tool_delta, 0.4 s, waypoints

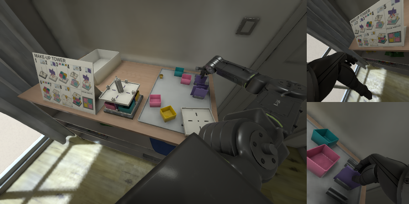R 354 442 630, 4 99 14, 31 -14 94, 5, tips 13 31 105, 20 49 105, 5 48 106, -8 34 55, -18 33 50. L -486 279 116, 0 100 0, 61 0 -79, 81, tips 13 10 103, 18 -89 104, 3 -90 105, -11 -90 102, -24 -88 86. Base. Head -38 49. Camera 527, 0 75 66, 100 0 0

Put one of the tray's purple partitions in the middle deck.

R500501491500500499495t500503499i500494500m500496500r500500501l500499500 L499500500500500500500 B500500500 E500500
